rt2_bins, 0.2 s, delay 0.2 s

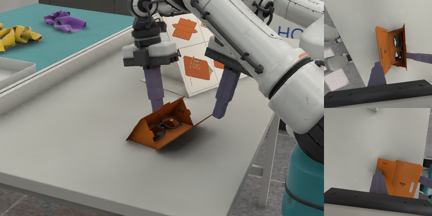R 506 -134 33, -25 3 -97, -97 8 25, 0. L 346 -123 75, 20 -2 -98, 98 -8 20, 0. Base. Camera -27 906 515, 42 -83 -37, -88 -47 6

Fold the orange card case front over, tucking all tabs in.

0 128 128 128 128 128 128 255 144 127 130 127 115 128 255 128 128 128
